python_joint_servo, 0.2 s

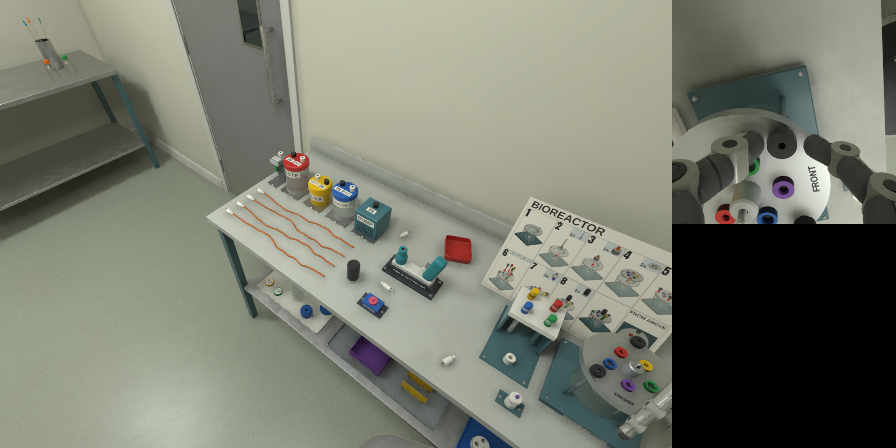R joints 94 41 56 111 -60 61 -173, 384 -382 174, 0 0 -100, -78 63 1, 33, tips 0 -29 176, 30 125 156, 0 27 178, -30 125 157. Torso joints 787. Base. Camera 18 179 878, 67 20 -72, 28 -96 0
arm.servo_j([1.636, 0.718, 0.981, 1.940, -1.049, 1.073, -3.016])
arm.gripper.move(0.033)
arm.move_thumb(0.000, -0.029, 0.176)
arm.move_index(0.030, 0.125, 0.156)
arm.move_middle(0.000, 0.027, 0.178)
arm.move_ring(-0.030, 0.125, 0.157)
torso.move(0.787)
base.move(0.000, 0.000, 0.000)

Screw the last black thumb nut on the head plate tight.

arm.servo_j([1.653, 0.737, 1.009, 1.938, -1.082, 1.090, -3.016])
arm.move_index(0.030, 0.125, 0.157)
